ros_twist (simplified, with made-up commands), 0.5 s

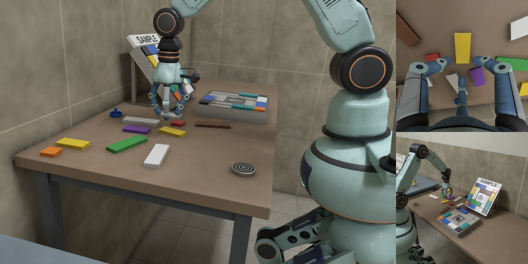R 460 53 64, -1 -1 -100, 70 71 -1, 47, tips 0 -31 147, 27 16 147, -28 16 147. Base. Camera 165 847 328, 23 -91 -36, -96 -26 6

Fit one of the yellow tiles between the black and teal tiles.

twist: {linear: {x: 0.001, y: 0.003, z: -0.014}, angular: {x: -0.01, y: 0.00, z: 0.02}}
gripper: {position: 0.047}
thumb: {thumb_x: 0.000, thumb_y: 0.000, thumb_z: 0.000}
index: {index_x: 0.000, index_y: 0.000, index_z: 0.000}
middle: {middle_x: 0.000, middle_y: 0.000, middle_z: 0.000}
cmd_vel: {linear: {x: 0.000, y: 0.000}, angular: {z: 0.000}}
